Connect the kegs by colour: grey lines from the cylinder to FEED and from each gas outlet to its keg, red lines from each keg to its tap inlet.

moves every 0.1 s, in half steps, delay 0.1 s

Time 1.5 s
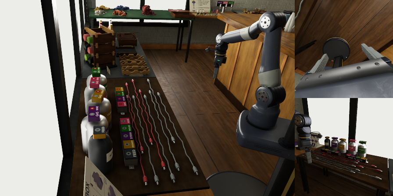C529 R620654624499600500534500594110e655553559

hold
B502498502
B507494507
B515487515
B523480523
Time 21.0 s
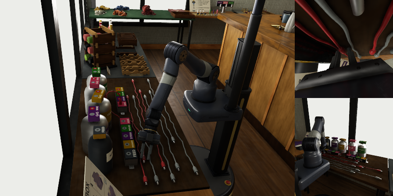C529 R509714482484569430598520498024e541594544

R506504500498500478500
R500506502500500472500
R500506504500500474500
R502504502500500484500
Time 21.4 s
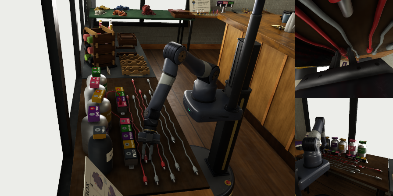C529 R510715482493570429600507498024e539595545

R502502502500500494476
R502502502
hold
hold
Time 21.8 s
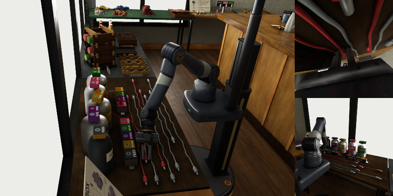C529 R510715482498570429600500498017e538596546

hold
hold
R502474508500496504500
R500446518500490510500
R491424546504482522500
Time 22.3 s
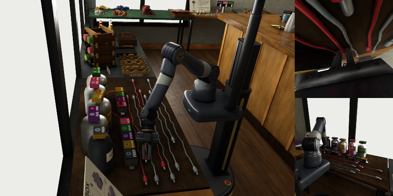C529 R510713483499570429600501499016e538594547

R489422576510476530500
R485428594512474534500
R483436604512474534500
R481438608514474534500
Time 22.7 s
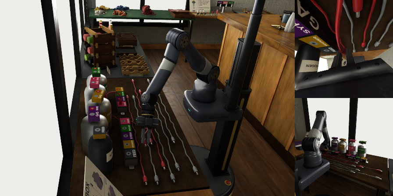C529 R507697497495574432597521515016e543579559

R481438608516476534500
R481438608516476536500
R481440608518476536500
R481438608520476536500
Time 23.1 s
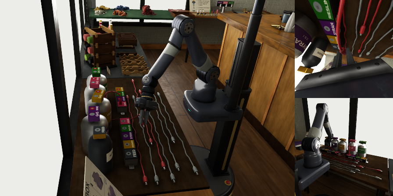C529 R503684520487578439583542535016e551565575

R481438608521478538500
R481440608521480538500
R479438608523478538500
R479438608527478538500
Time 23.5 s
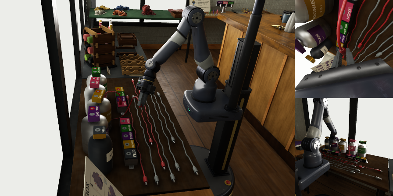C529 R499670544473581448562556555016e565556588

R479438608532480536500
R473438610534480536500
R461442605536480536500
R431454587536482530500
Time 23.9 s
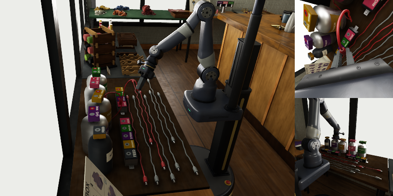C529 R494657567458582460535555576016e580550595

R403466567534482526500
R387474558532480522500
R385478554530480522500
R385478552532480522500
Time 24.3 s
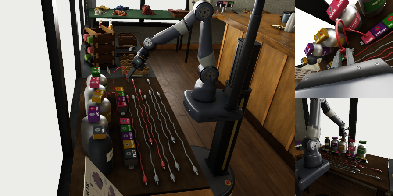C529 R475649584447580474513538591016e575552597

R385476550534480522500
R383478546532480520500
R383482536528482518500
R392490517522486516500
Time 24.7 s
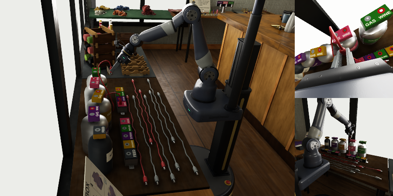C529 R450644594438577484493516599016e560557599

R406498497516488514500
R428502489510492512500
R450500489504494508500
R476498494
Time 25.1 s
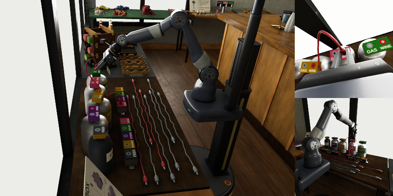C529 R429644596432572487483502599016e546565599

R494498498500500502500
hold
hold
hold
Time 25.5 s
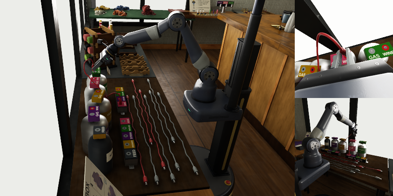C529 R426644595431571487482501598016e544567599

hold
hold
R504498500
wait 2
R502500500
hold
R502506500
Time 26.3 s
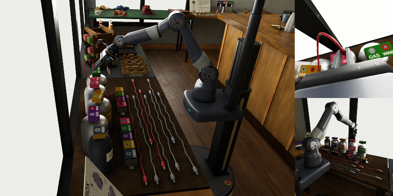C529 R426644595431571487482501598016e544567599

R500520500
R498532498
R498532498
R500526500
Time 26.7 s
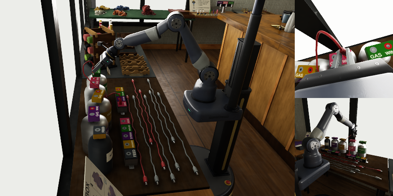C529 R426648594431571487482501598016e542568599

R502520502
R502516502
R502514500
R502512500
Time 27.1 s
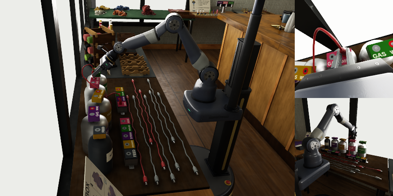C529 R425653594431571487482501598016e540570599

hold
hold
R502514500
R502526500
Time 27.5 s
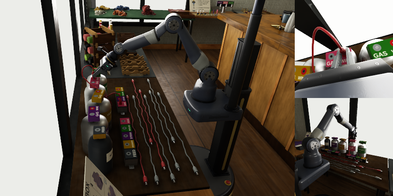C529 R425655594431571487482501598016e540571599

R500534500
R500534500
R500540500
R500538500
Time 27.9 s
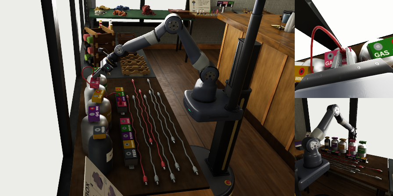C529 R426657594429570487482500598016e539571599

R500538500
R500536500
R500522500
R500508500
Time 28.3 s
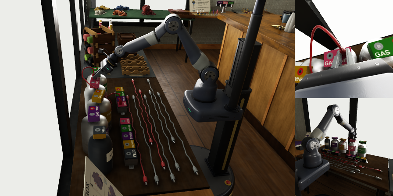C529 R426658594429569487483500598016e539572599

R500502500
R500496500
hold
hold
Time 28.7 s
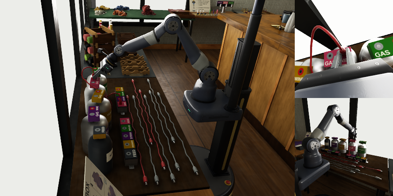C529 R426658594431571487482501598016e539571599

R500494502
hold
hold
R502498500
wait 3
R502498500500500500512
hold
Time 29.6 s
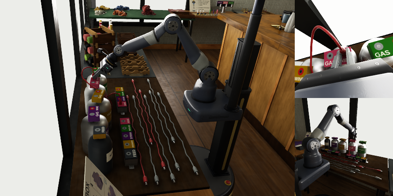C529 R425658594431571487482501598017e539571599

hold
hold
R510492502
R526472506
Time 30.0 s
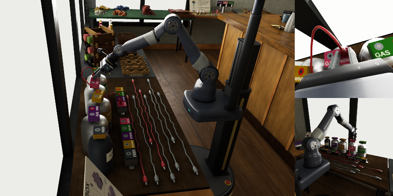C529 R426657594431571487482501598028e539571599

R552458513502498500500
R584458519508492496500
R608470525512488490500
R622486530516486488500
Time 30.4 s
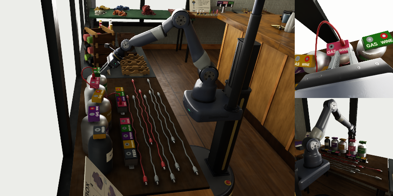C529 R439649597433573487479497598028e549564600

R624498534520484486500
R626502532520482484500
R626502534520482482500
R626502534522482482500
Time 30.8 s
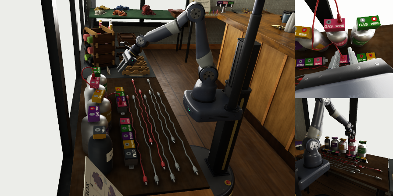C529 R469648605443582491464485592028e573552601

R614510534526478482500
R582526529530474478500
R550540527534470472500
R526546522538468473500
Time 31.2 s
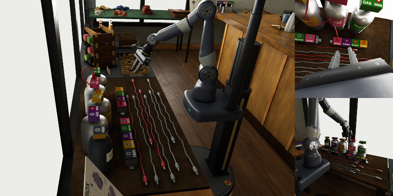C529 R487652611455589499448474581028e582550600

R514548520538470475500
R510548520536470474500
R510548520536470474500
R510548520536468474500
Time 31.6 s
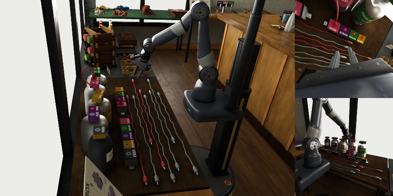C529 R490663615471594517425467558028e573552600

R504550520536468474500
R490554518536470474500
R478560514538470475500
R474564514536470474500
